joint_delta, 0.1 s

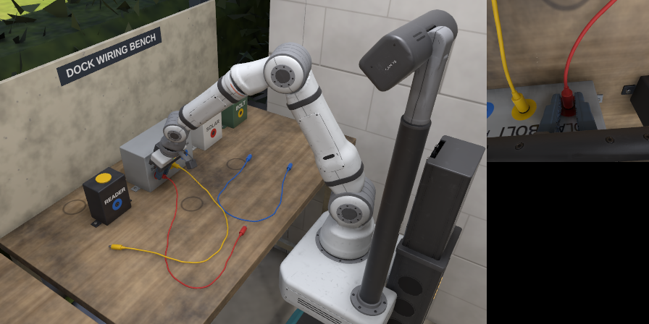R joints -18 24 107 -15 26 27, 629 154 939, 41 2 -91, -4 100 0, 18. Torso joints 437. Camera -219 873 1761, 48 -65 -58, -81 -59 -1

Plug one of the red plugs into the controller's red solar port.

R500500499501501499514
